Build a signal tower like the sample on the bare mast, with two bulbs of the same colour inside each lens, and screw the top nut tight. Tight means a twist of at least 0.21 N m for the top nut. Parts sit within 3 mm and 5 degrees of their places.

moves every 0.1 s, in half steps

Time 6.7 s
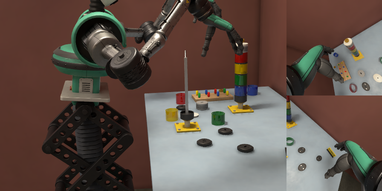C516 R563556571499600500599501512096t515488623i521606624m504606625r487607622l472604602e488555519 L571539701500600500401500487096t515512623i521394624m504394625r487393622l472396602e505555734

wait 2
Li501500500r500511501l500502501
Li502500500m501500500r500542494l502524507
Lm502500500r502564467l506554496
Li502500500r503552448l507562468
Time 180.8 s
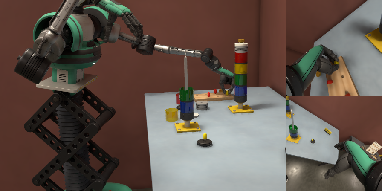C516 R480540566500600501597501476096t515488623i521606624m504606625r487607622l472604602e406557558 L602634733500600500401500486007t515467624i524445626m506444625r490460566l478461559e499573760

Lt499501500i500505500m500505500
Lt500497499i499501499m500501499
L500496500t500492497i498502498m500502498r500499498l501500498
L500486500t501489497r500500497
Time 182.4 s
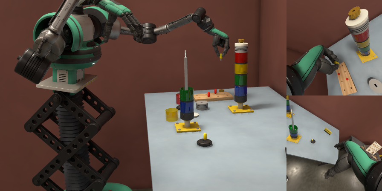C516 R480540566500600501597501476096t515488623i521606624m504606625r487607622l472604602e406557558 L590580716500600500401500486005t516465624i524446625m507445625r490458556l478458551e502559765

L483444476r499499499
L490462484
L495478493
hold
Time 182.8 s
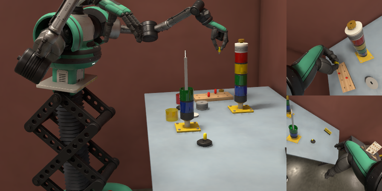C516 R480540566500600501597501476096t515488623i521606624m504606625r487607622l472604602e406557558 L588573713500600500401500486005t516465624i524446625m507445625r490458556l478458551e503556763

L498498499
hold
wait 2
B500497500
B499491500
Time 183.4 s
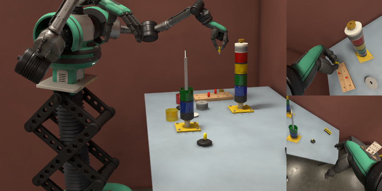C516 R480539566500600501597501476096t515488623i521606624m504606625r487607622l472604602e406557557 L588573712500600500401500486005t516465624i524446625m507445625r490458556l478458551e503556762

B498484500
B497478500
B497472500
B496466500
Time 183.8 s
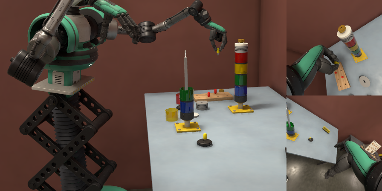C516 R477540557500600501597501476096t515488623i521606624m504606625r487607622l472604602e403557549 L584573703500600500401500486005t516465624i524446625m507445625r490458556l478458551e500556755

B496460501
B495455501
B495450501
B494447500
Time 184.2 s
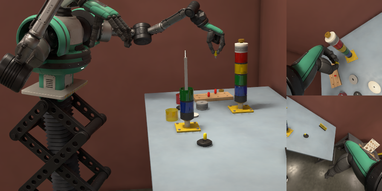C516 R471540539500600501597501477096t515488623i521606624m504606625r487607622l472604602e398557533 L578573686500600500401500486005t516465624i524446625m507445625r490458556l478458551e494556738

B494444500
B493442500
B494439501
B493438501
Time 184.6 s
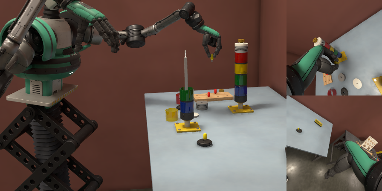C516 R463539517500600501597501477096t515488623i521606624m504606625r487607622l472604602e390557510 L570573663500600500401500486005t516465624i524446625m507445625r490458556l478458551e486556716

B493439500
B493440500
B494441501
Lt500494498m499505498r500499500 B494443501
